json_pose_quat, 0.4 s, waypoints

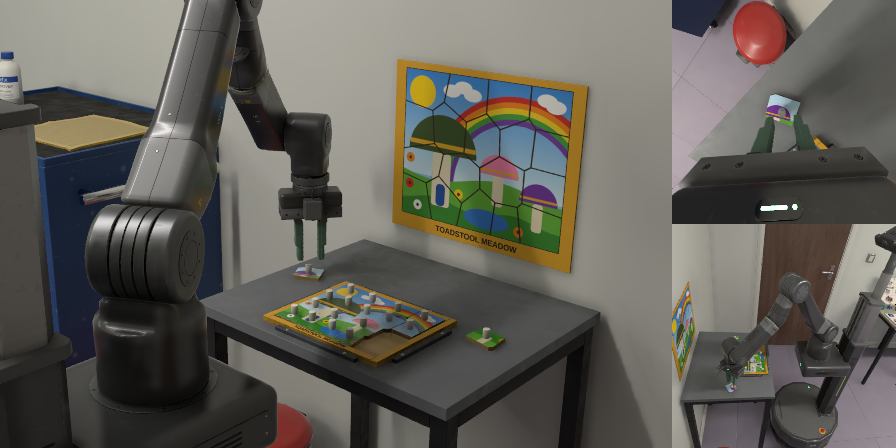R 573 203 849, 0 -1 -100, 78 -63 1, 27. Base. Camera -597 -908 1454, 70 63 -32, 67 -74 1
{"arm": {"position": [0.573, 0.203, 0.849], "rotation": [0.004, 0.902, 0.432, -0.001], "gripper": 0.027}, "base": [0.000, 0.000, 0.000]}

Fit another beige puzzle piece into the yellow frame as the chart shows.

{"arm": {"position": [0.574, 0.210, 0.841], "rotation": [0.002, 0.897, 0.441, -0.003]}}
